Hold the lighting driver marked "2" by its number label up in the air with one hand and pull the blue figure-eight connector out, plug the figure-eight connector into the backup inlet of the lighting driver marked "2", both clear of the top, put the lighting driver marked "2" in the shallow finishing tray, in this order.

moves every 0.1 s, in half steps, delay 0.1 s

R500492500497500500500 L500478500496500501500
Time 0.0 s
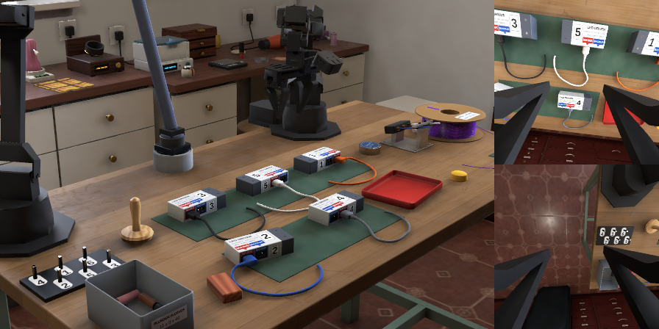C521 R376583493500600502567498574066 L525605605500600502567498574066

R521500507497508500500
R551510516500520500500
R592526529502534499500
R627534542504544499500
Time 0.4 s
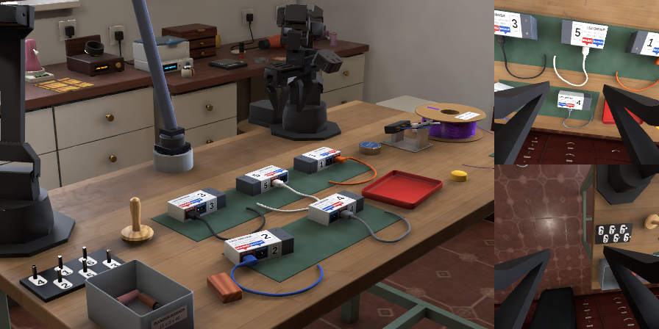C521 R379585494500600504573497568066 L525605605500600502567498574066

R648540549504552499500
R655542551506556498500
R656546550507558499500
R656552550510558500500
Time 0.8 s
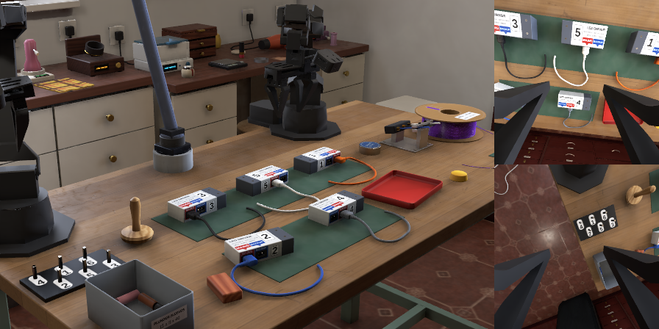C521 R403593501502600508591495540066 L525604605500600502567498574066

R656556550510556500500
R655562548513556500500
R659556543510558497500
R665548538508558497500
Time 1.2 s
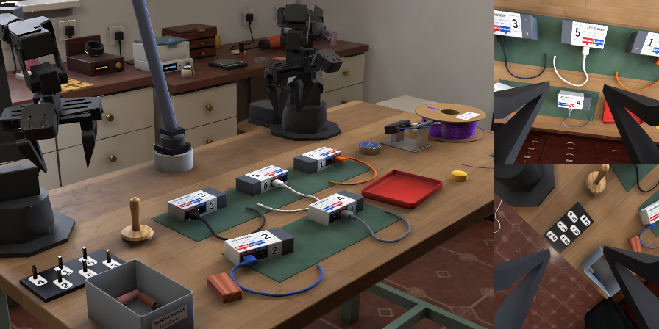C521 R428602509504599513600495505066 L525604605500600502567498574066

R667544537506558495500
R668542539506558495500
R669542540508560494500
R667542541508560494500
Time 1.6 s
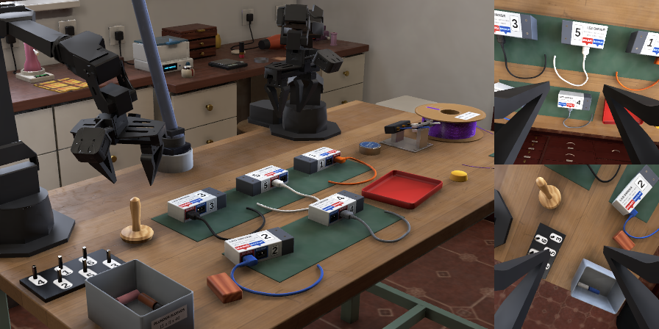C521 R453611516509598516595496469066 L525604605500600502567498574066

R667540541508560494500
R664540544508558494500
R664542544508558494500
R665544545506558495500
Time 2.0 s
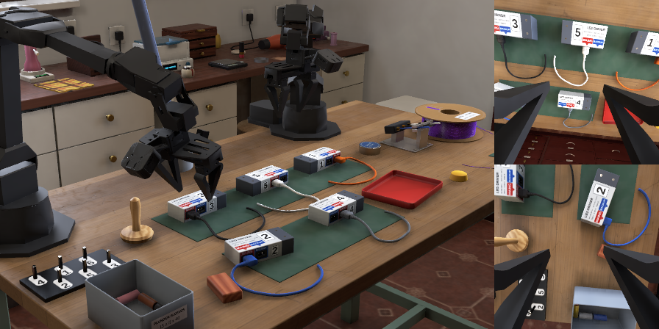C521 R479620523515597517578499437066 L525604605500600502567498574066

R651540539505554493500
R626532533503544495500
R587518520502528493500
R552502508
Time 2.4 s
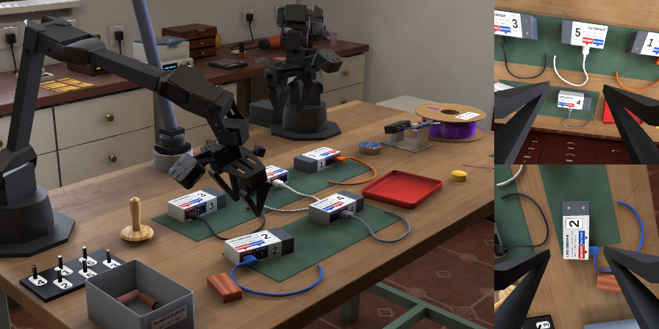C521 R501628531519597515555502416066 L525604605500600502567498574066

R527492499498506494500
R516486495
hold
hold
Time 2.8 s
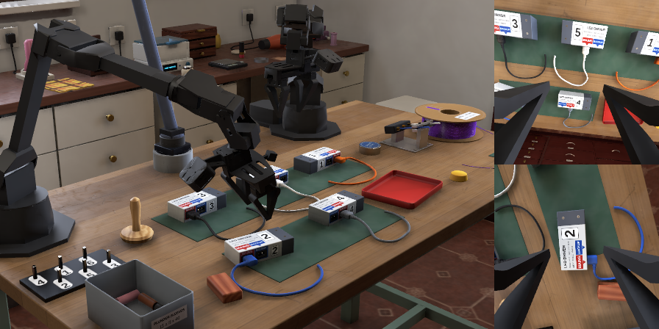C521 R504630531520597515551502414066 L525604605500600502567498574066

hold
R507506505496500495500
R504526512495500497500
R502550522492500496500
R505562526489500496500
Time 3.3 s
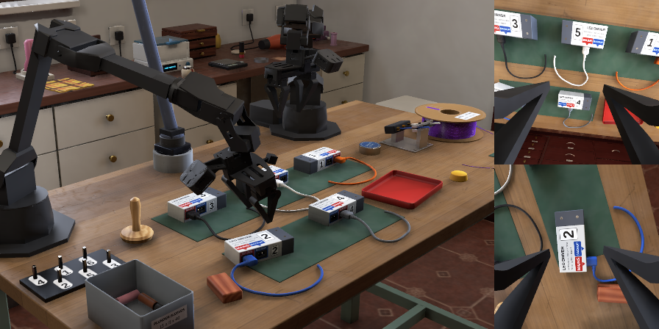C521 R504633532521597513551501414066 L525604605500600502567498574066

R510568525488500494500
R513570523489498493500
R514562517
R516552510
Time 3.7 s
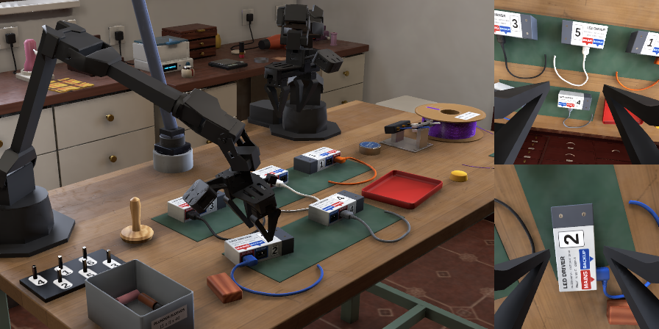C521 R505644536523597508552495415066 L525604605500600502567498574066

R519536505498500494500
R522522503
hold
hold
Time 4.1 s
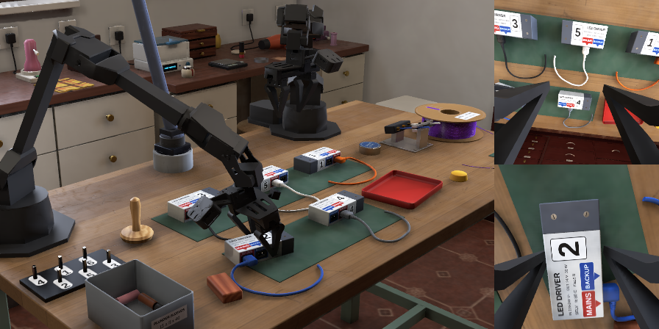C521 R507652537524597507552493415066 L525604605500600502567498574066

hold
R514488499499500493460
R514488499499500493460
R513488500499500496460
